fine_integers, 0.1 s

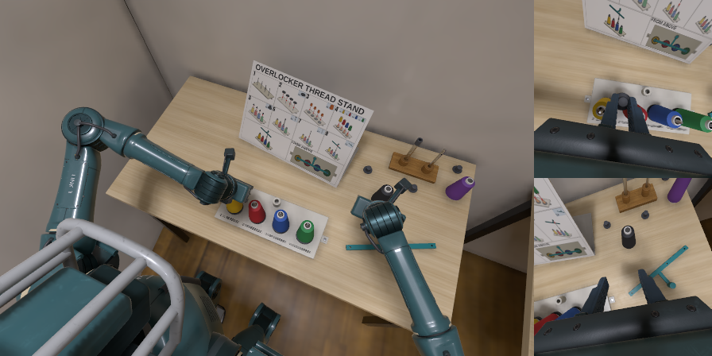R 528 -301 212, 46 0 -89, 0 -100 0, 53. L 447 61 175, 47 1 -88, 1 -100 0, 17. Base. Camera 181 -207 963, 37 24 -90, 46 -88 -5
52759,-30112,21234,30481,-63,7501,5261,44741,6115,17484,-30427,-109,-7617,1709,0,0,0

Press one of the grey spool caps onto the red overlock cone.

52763,-30117,21225,30488,-60,7503,5261,42902,2299,18182,-30446,-95,-7598,22,26,2,0
